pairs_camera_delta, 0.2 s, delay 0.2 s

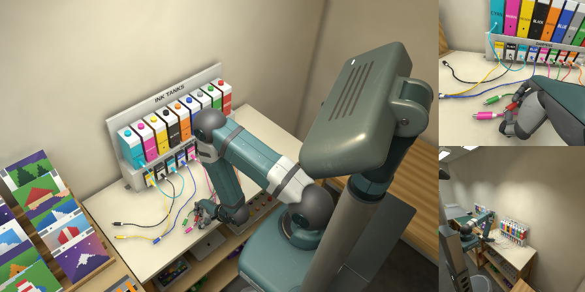R -88 282 1357, -51 68 52, -29 -71 64, 13, tips 17 26 106, 18 65 105, 6 44 74. Base. Camera 1197, 1 -68 -74

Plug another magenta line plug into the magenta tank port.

position x=-8 y=+10 z=-1 rotation rx=-0.3 ry=-1.0 rz=-1.1 grip=+1 thumb thumb_x=+0 thumb_y=+0 thumb_z=+0 index index_x=-1 index_y=+3 index_z=+4 middle middle_x=+0 middle_y=+0 middle_z=+0 | base forward=+0 left=+0 turn_left=+0.0
